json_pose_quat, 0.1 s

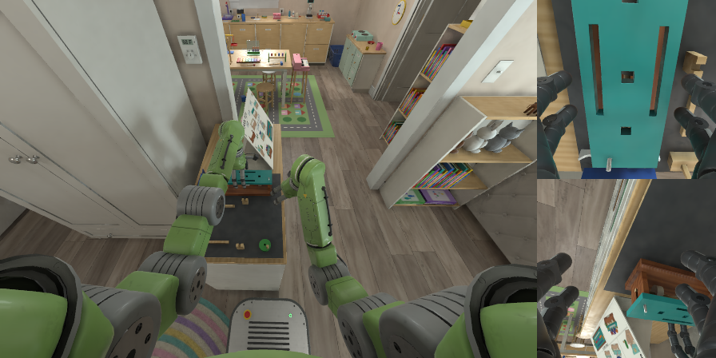R 526 -76 147, 31 13 -94, -38 93 0, 100, tips 18 -58 147, 18 58 147, -18 58 147, -18 -58 147. L 653 133 103, -1 -2 -100, -100 -1 1, 100, tips 18 58 147, 18 -58 147, -18 -58 147, -18 58 147. Base. Camera 122 -10 759, 62 2 -78, 2 -100 -1
{"right": {"position": [0.526, -0.076, 0.147], "rotation": [0.169, -0.189, 0.967, 0.036], "gripper": 0.100, "thumb": [0.018, -0.058, 0.147], "index": [0.018, 0.058, 0.147], "middle": [-0.018, 0.058, 0.147], "ring": [-0.018, -0.058, 0.147]}, "left": {"position": [0.653, 0.133, 0.103], "rotation": [0.011, 0.710, -0.704, 0.005], "gripper": 0.100, "thumb": [0.018, 0.058, 0.147], "index": [0.018, -0.058, 0.147], "middle": [-0.018, -0.058, 0.147], "ring": [-0.018, 0.058, 0.147]}, "base": [0.000, 0.000, 0.000]}

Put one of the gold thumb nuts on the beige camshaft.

{"right": {"thumb": [0.018, -0.058, 0.146]}, "left": {"position": [0.653, 0.133, 0.114], "gripper": 0.101, "thumb": [0.018, 0.059, 0.147], "ring": [-0.018, 0.059, 0.147]}}
